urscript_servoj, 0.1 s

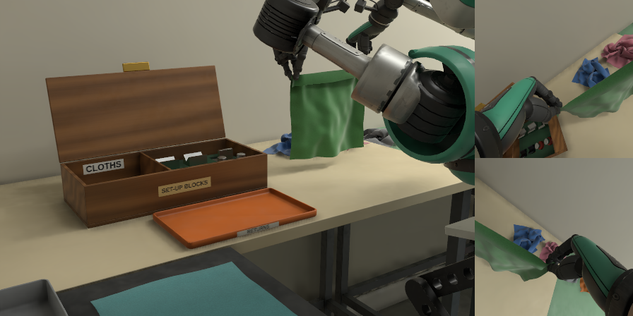R joints 110 38 -71 91 69 -91 49, 597 -131 267, 0 0 -100, 100 1 0, 0, tips 15 40 125, 25 50 125, 7 49 126, -10 43 56, -22 42 51. L joints 134 33 -104 89 88 -74 57, 596 93 266, -1 -1 -100, -100 0 1, 0, tips 14 -39 125, 24 -47 124, 6 -49 126, -10 -43 56, -22 -42 50. Torso joints 200. Base. Camera -514 946 434, 82 -50 -27, -52 -85 -1
servoj([1.9152, 0.6618, -1.2437, 1.5928, 1.2040, -1.5926, 0.8585]) # right
rq_move(255) # right
set_thumb([0.015, 0.040, 0.125]) # right
set_index([0.025, 0.050, 0.125]) # right
set_middle([0.007, 0.049, 0.126]) # right
set_ring([-0.010, 0.043, 0.056]) # right
set_little([-0.022, 0.042, 0.051]) # right
servoj([2.3449, 0.5804, -1.8140, 1.5581, 1.5385, -1.2954, 0.9925]) # left
rq_move(255) # left
set_thumb([0.014, -0.039, 0.125]) # left
set_index([0.024, -0.047, 0.124]) # left
set_middle([0.006, -0.049, 0.126]) # left
set_ring([-0.010, -0.043, 0.056]) # left
set_little([-0.022, -0.042, 0.050]) # left
set_torso([0.200])
set_base([0.000, 0.000, 0.0000])

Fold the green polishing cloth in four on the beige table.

servoj([1.9325, 0.6338, -1.2427, 1.5425, 1.1967, -1.5985, 0.8396]) # right
set_thumb([0.022, 0.083, 0.099]) # right
set_index([0.018, 0.030, 0.115]) # right
set_middle([0.003, 0.027, 0.112]) # right
set_ring([-0.010, 0.042, 0.056]) # right
set_little([-0.021, 0.041, 0.051]) # right
servoj([2.3584, 0.5537, -1.8243, 1.5039, 1.5610, -1.2902, 0.9626]) # left
set_thumb([0.021, -0.084, 0.099]) # left
set_index([0.016, -0.027, 0.114]) # left
set_middle([0.003, -0.028, 0.112]) # left
set_little([-0.021, -0.042, 0.051]) # left
